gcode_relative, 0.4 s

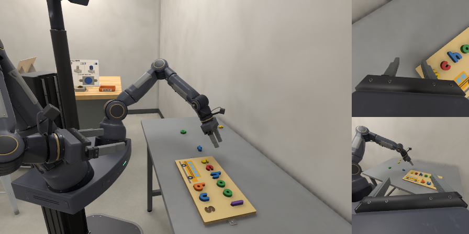R 295 -225 293, 51 84 -17, 86 -52 4, 110. L 598 257 87, 51 -11 -85, -20 -98 0, 58. Base. Camera 581 -654 558, -21 91 -36, 97 24 5

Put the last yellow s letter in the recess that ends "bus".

T2 G91 G1 X3.6 Y58.8 Z-0.7 A-0.3 B-0.3 C16.1 S58.0
